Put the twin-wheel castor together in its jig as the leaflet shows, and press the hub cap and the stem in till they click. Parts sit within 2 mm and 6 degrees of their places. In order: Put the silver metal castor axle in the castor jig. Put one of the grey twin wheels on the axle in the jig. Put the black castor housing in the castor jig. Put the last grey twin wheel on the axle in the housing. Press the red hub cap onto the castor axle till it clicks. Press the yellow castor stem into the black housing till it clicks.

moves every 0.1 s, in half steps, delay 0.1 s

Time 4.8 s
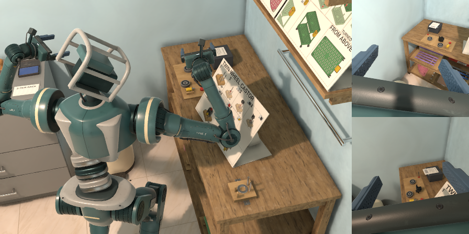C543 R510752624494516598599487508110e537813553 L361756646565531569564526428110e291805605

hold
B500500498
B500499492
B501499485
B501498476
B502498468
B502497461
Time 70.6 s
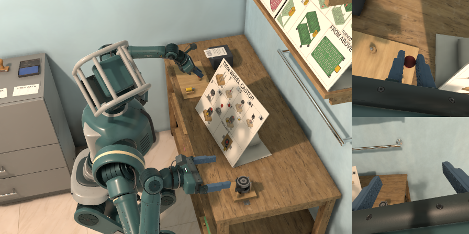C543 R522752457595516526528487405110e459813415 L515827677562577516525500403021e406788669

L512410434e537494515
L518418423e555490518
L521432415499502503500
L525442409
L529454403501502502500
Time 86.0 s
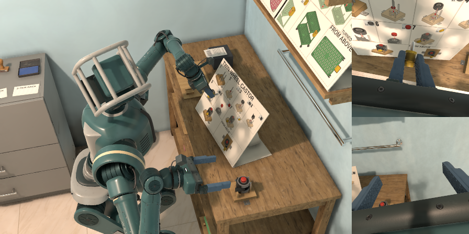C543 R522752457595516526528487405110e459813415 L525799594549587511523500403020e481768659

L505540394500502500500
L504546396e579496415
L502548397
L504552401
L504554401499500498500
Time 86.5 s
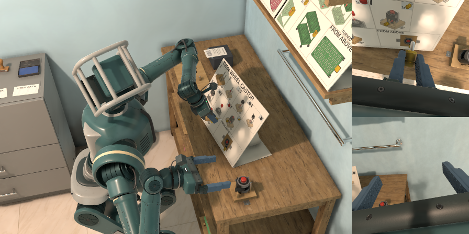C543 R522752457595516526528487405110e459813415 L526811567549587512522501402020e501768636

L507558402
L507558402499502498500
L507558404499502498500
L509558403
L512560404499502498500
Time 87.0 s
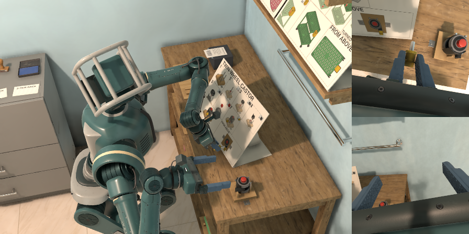C543 R522752457595516526528487405110e459813415 L528826542550586512522501402020e512775609

L512560404498502496500e508526401
L514558403
L514556405
L516552413
L514546425
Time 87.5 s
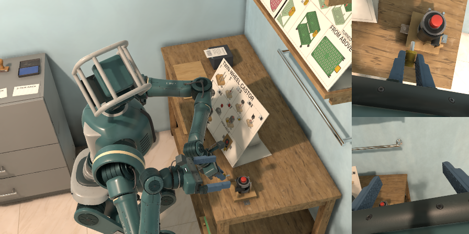C543 R522752457595517526528487405110e459813415 L531840519551585511521500402020e512782589

L512532445
L509520466
L506508484
hold
hold
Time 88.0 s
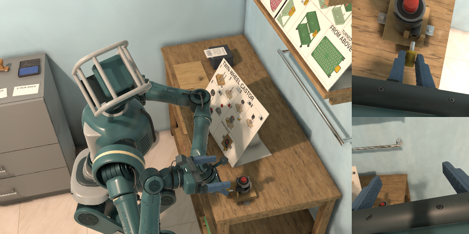C543 R522752457595516526528487405110e459813415 L533846509552585511521500402020e510787577

hold
hold
L504502500500500496500
L510504502501498493500
L513504501502498495500
L514502503
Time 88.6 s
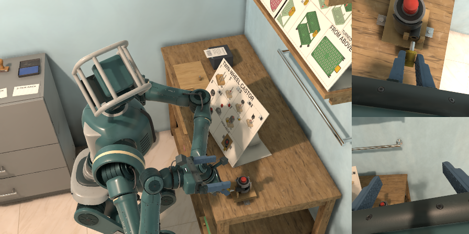C543 R522752457595516526528487405110e459813415 L534847509554583512522500402020e510787576

L514500503
L515500505
L516500502
L514500503
hold
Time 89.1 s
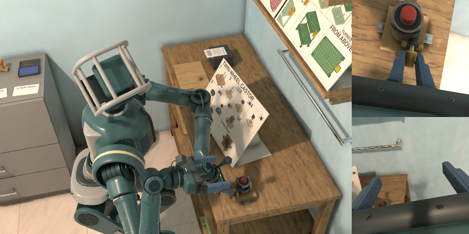C543 R522752457595516526528487405110e459813415 L538847510554583512522500402020e510787577

L503500501
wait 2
L500494500
L500490500
L500488500
L503490501
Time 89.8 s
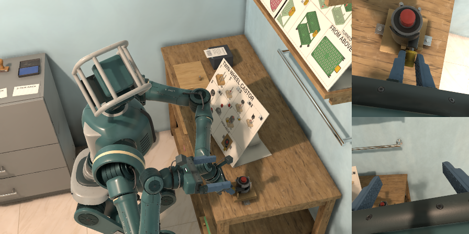C543 R522752457595516526528487405110e459813415 L539846510554583512522500402020e510786577

L503492501
hold
L506498504501500497500
L511498506
L516498508
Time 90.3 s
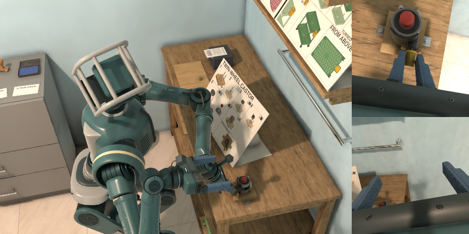C543 R522752456595516526528487405110e459813415 L539845510554583512521500402020e510785577

L522498512
L525498513
L523498514
L523498514
L521498513
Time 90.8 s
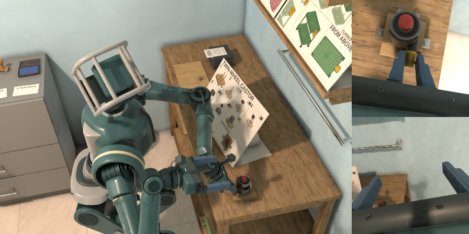C543 R522752456595516526528487405110e459813415 L541845510553584511520500402020e510785579

L512498508
L504498505
L496498502
L490500498
L490500498
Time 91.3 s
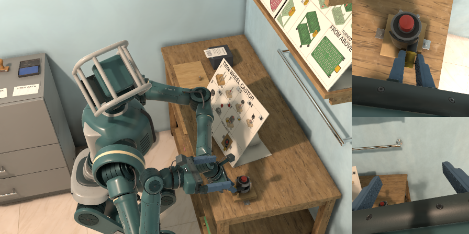C543 R523752457595516526528487405110e459813415 L540844511555583512521500402020e510785578

hold
hold
hold
L497500497503500503500
L497502497506498504500
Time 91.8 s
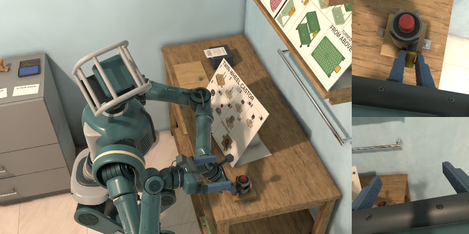C543 R523752457595516526528487405110e459813415 L540844511555582513522500402020e510785577

L498502496508498503500
L499504498507498501500
L497506499
L497510499
L497510499
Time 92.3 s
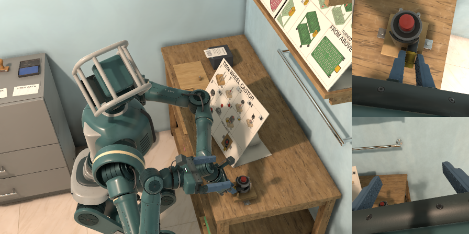C543 R522752457595516526528487405110e459813415 L540845510554582518523506403020e509786574

L497510499
hold
L500504500501500502500
hold
hold
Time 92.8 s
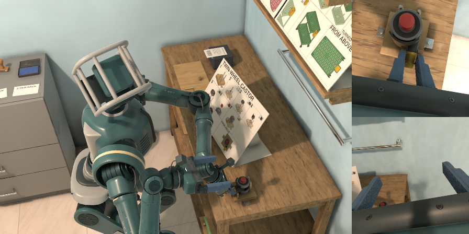C543 R522752457595516526528487405110e459813415 L540847510554582518523506403020e509786574

hold
L500500500500500500513
hold
hold
L500500500
L498498501
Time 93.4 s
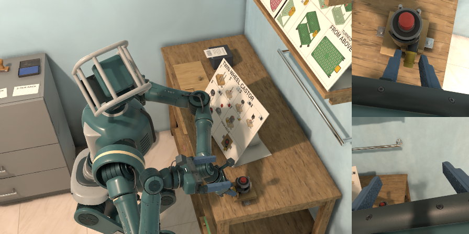C543 R522752457595516526528487405110e459813415 L540847510554582518523506403033e509787574

L496484500
L490466498
L484446498
L480430500499500498500
L480422504496502491500
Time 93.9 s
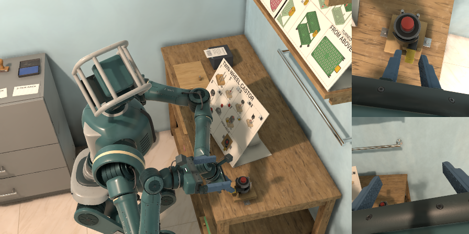C543 R522752457595516526528487405110e459813415 L537839510554582518523506403033e509783574

L483422505495504487500
L490438506495504487500
L493458505496502491500
L496480502
hold
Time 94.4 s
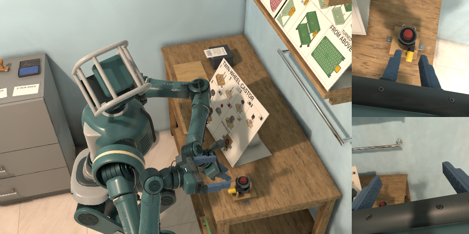C543 R522752457595516526528487405110e459813415 L534823511562578513521500402033e510774578

hold
hold
hold
hold
hold
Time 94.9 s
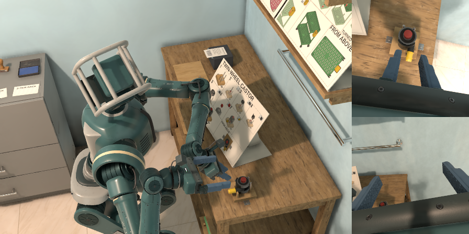C543 R522752457595516526528487405110e459813415 L534823511562578513521500402033e510774578

hold
hold
hold
hold
hold
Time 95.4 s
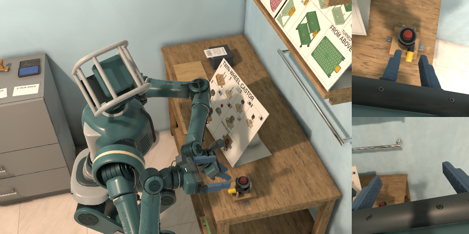C543 R522752457595516526528487405110e459813415 L534823511561578513521500402033e510774578

done
